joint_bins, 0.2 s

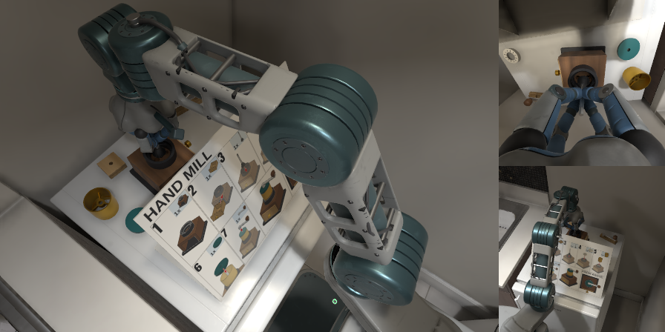R joints 19 -25 29 74 11 70 -42, 691 -38 162, 12 -5 -99, 80 60 6, 3, tips 0 -10 158, 11 0 158, 0 12 158, -12 0 157. Torso joints 576. Base. Camera 335 161 696, 25 -42 -87, -82 -57 5

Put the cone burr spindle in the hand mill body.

125 128 131 127 138 129 121 0 128 128 128 128 128 128 128 128 128 128 128 128 128 128 128 128
